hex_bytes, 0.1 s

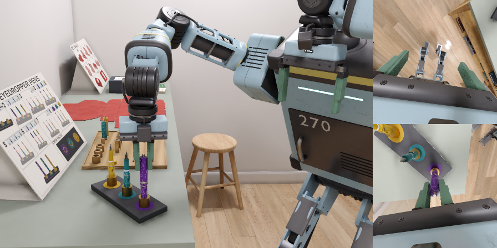R -96 393 840, 0 100 0, 98 0 18, 19. L 259 200 757, 0 100 0, -71 0 71, 110. Base. Camera 526, 1 32 95, 100 -2 0

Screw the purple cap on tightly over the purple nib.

7FA7FF8018047F96BDB04800800800800800800000800800800
